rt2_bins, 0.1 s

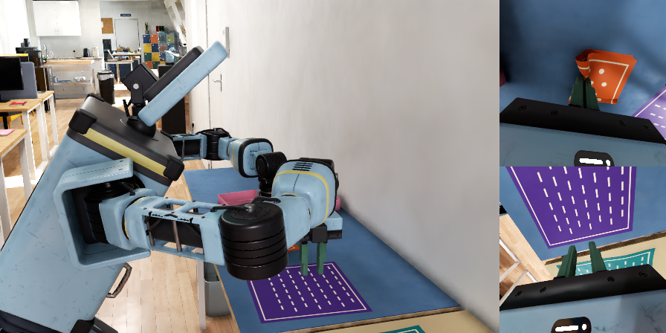R 474 -267 103, -1 -1 -100, 100 -6 -1, 24. L 489 117 27, -1 1 -100, 12 -99 -1, 2. Base. Camera 129 -1171 589, 22 94 -26, 97 -23 -1

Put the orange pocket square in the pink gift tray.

0 128 128 128 128 128 128 200 129 126 140 128 128 128 248 128 128 128
